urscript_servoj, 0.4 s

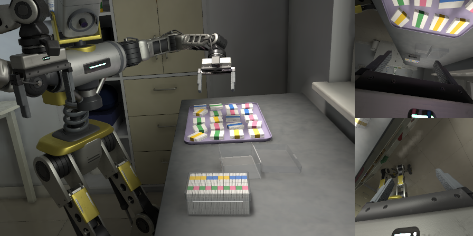R joints -6 113 33 114 -58 102 -144, 316 -342 308, 0 0 -100, 0 -100 0, 110. L joints 97 94 -94 114 -55 62 126, 386 305 183, 29 -65 -71, 91 41 0, 110. Torso joints 367. Base. Camera 1012 -797 518, -56 76 -33, 82 57 -8
servoj([-0.1071, 1.9749, 0.5774, 1.9924, -1.0051, 1.7874, -2.5155]) # right
rq_move(0) # right
servoj([1.6869, 1.6416, -1.6471, 1.9968, -0.9546, 1.0814, 2.2077]) # left
rq_move(0) # left
set_torso([0.367])
set_base([0.000, 0.000, 0.0000])

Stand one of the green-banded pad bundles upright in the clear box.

servoj([1.6659, 1.6414, -1.6621, 1.9972, -0.9586, 1.0544, 2.1855]) # left
rq_move(93) # left
set_base([0.000, 0.000, 0.0001])
